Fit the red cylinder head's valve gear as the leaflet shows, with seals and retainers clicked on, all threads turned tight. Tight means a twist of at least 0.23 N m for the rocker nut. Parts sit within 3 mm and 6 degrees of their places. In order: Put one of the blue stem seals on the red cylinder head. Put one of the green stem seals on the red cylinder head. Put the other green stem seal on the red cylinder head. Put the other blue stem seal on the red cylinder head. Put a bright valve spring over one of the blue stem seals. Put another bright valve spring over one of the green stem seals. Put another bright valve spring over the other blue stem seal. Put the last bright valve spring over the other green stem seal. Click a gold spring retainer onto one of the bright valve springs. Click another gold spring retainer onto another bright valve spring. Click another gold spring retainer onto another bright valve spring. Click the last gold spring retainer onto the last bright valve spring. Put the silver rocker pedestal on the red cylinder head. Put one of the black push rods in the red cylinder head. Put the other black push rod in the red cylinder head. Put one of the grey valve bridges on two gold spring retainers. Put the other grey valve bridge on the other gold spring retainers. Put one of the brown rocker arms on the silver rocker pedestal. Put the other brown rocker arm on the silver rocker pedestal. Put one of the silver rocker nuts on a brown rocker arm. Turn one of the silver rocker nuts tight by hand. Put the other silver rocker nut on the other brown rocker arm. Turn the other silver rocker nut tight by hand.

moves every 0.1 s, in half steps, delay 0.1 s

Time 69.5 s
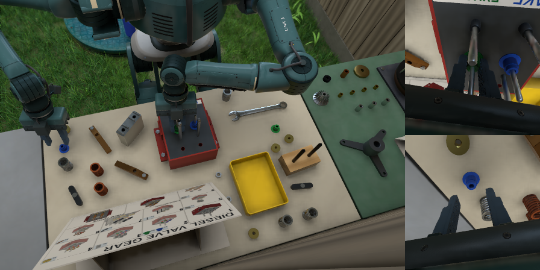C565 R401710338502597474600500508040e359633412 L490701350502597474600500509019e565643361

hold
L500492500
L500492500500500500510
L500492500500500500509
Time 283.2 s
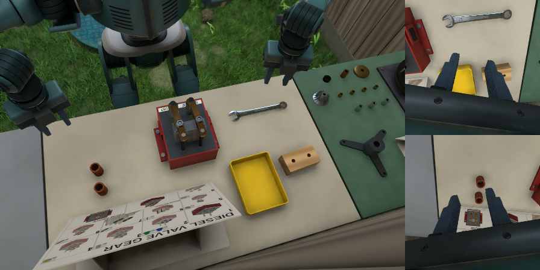C565 R421664330500600499581500558040e352630355 L558666370500600500600500492040e596625434

hold
hold
hold
hold
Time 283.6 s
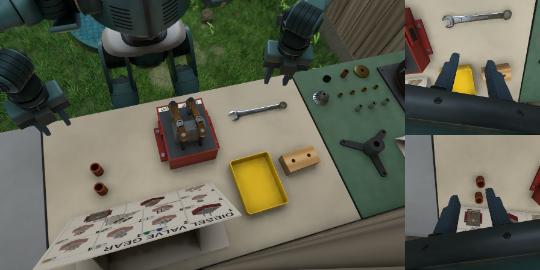C565 R421664330500600499581500558040e352630355 L558666371500600500600500492040e596625434

hold
hold
hold
hold
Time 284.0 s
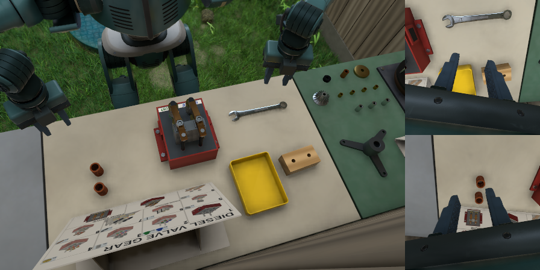C565 R421664330500600499581500558040e352630355 L558666371500600500600500492040e596625434

done
